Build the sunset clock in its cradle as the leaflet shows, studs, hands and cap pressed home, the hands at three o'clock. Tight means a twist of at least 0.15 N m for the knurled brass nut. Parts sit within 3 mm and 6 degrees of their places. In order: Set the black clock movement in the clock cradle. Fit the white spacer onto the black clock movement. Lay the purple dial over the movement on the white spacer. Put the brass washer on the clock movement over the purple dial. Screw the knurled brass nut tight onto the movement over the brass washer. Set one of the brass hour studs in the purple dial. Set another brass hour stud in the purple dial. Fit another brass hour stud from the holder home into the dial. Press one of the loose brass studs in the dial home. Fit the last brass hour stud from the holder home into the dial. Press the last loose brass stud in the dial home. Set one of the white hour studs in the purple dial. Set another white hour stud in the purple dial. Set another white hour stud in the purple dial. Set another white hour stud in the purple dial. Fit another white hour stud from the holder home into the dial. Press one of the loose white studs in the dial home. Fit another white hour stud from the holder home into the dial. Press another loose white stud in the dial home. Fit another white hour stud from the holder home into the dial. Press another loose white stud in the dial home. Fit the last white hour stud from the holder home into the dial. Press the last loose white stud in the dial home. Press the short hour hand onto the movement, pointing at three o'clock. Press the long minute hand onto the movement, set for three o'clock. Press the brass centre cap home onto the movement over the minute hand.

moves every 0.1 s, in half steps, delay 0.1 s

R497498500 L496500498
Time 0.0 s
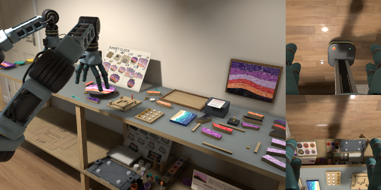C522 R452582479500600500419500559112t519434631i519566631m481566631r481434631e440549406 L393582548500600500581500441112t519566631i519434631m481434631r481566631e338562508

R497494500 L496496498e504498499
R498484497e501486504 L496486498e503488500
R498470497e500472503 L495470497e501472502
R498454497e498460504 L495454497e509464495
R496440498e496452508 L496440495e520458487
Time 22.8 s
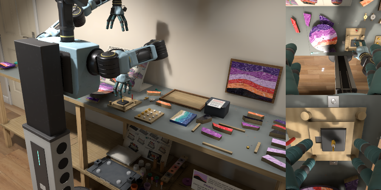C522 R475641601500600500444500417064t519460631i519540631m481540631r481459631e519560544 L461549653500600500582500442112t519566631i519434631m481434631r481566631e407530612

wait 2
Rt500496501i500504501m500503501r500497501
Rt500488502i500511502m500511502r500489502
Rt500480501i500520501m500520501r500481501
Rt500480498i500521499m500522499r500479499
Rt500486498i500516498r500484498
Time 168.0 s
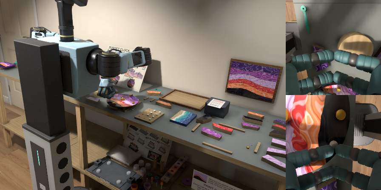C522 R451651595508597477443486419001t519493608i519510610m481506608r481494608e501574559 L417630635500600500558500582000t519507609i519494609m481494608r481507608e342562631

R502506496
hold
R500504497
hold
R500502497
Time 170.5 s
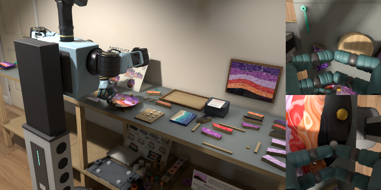C522 R452653595513596477442489419001t519492609i519510609m481506608r481494608e499574561 L417630635500600500558500582000t519507609i519494609m481494608r481507608e342562631

R499496498500498497500
R497496500501498494500
hold
R499498498502500496500
R499500498
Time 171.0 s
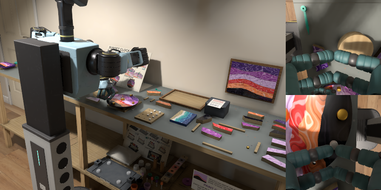C522 R452653595516596477442490419001t519492609i519510609m481506608r481494608e498574561 L417630635500600500558500582000t519507609i519494609m481494608r481507608e342562631

hold
R499502498
hold
R499502498
R499502498
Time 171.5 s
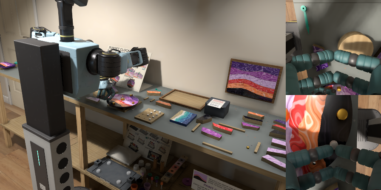C522 R452653595517596478442491419001t519492609i519510609m481506608r481494608e498574561 L417630635500600500558500582000t519507609i519494609m481494608r481507608e342562631

hold
R500500497
hold
hold
hold
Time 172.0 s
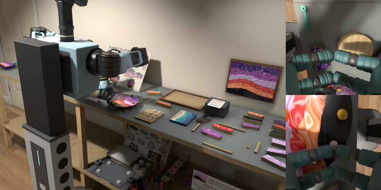C522 R452653595517596478442491419001t519492609i519510609m481506608r481494608e498574561 L417630635500600500558500582000t519507609i519494609m481494608r481507608e342562631

hold
hold
R499490498
R497482500
R497476500
R499476498
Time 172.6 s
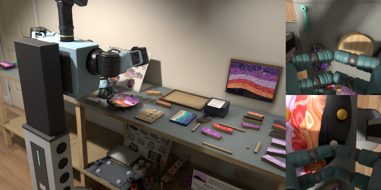C522 R451651596517596478442491419001t519492609i519510609m481506608r481494608e498573561 L417630635500600500558500582000t519507609i519494609m481494608r481507608e342562631

R500484497
hold
hold
hold
R502500496502500499500
R502504493506498498500
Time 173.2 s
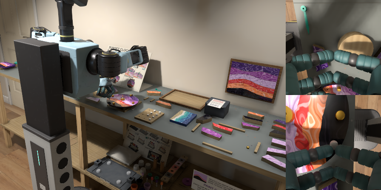C522 R451649596517596478442491419001t519492609i519510609m481506608r481494608e498572561 L417630635500600500558500582000t519507609i519494609m481494608r481507608e342562631

R502506493508498497500
R502510493508498497500
R502510496 Lm500501499
R502510496
R500508497
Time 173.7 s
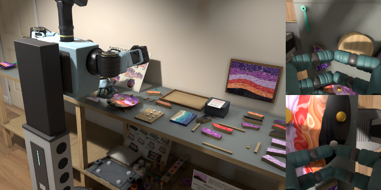C522 R452651595519597482443496418001t519492609i519510609m481506608r481494608e499572561 L417630635500600500558500582000t519507609i519494609m481493608r481507608e342562631

R500506497
R500504497
hold
R500502497
R500502497 Lm500502499
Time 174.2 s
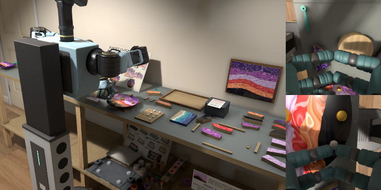C522 R452652595519597482443496418001t519492609i519510609m481506608r481494608e499573561 L417630635500600500558500582000t519507609i519494609m481493608r481507608e342562631

R500504497
R502506496
R500498497
hold
R500498497
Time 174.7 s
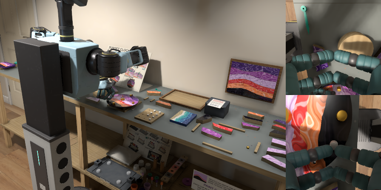C522 R452652595519596482443496418002t519492609i519509608m481506608r481494608e498573561 L417631635500600500558500582000t519507609i519494609m481494608r481507608e342562631

Ri500494496
hold
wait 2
R502498496505500496500
R502496496508498491500
R502496496510498490500
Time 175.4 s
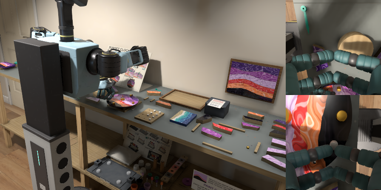C522 R452652595521596484443499418002t519492609i519509608m481506608r481494608e498572561 L417630635500600500558500582000t519507609i519494609m481494608r481507608e342562631

R500498497507498492500
R500500497
hold
R500502497
hold
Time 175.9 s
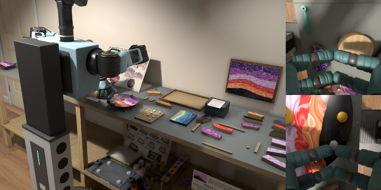C522 R452652595525596487444503417002t519492609i519509608m481506608r481494608e498571562 L417630635500600500558500582000t519507609i519494609m481494608r481507608e342562631

R500504497
R500504497t500505496i500494497
R502506496
R500500497
hold
